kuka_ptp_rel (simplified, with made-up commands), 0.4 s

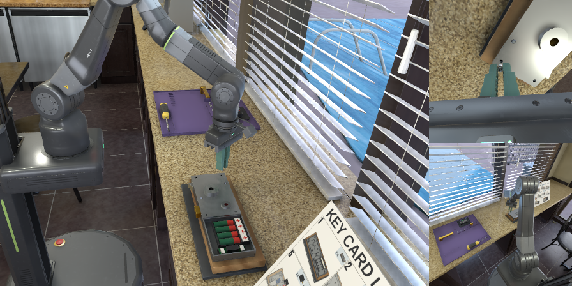R joints 27 43 77 0 60 -154, 515 -308 960, 0 0 -100, -80 -59 0, 8. Torso joints 481. Base. Camera 261 -1140 1544, 23 83 -51, 97 -24 5

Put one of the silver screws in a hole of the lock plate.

PTP_REL {A1 0.39, A2 0.64, A3 -0.14, A4 0.16, A5 -0.43, A6 -0.73}
GRIP(0.0)
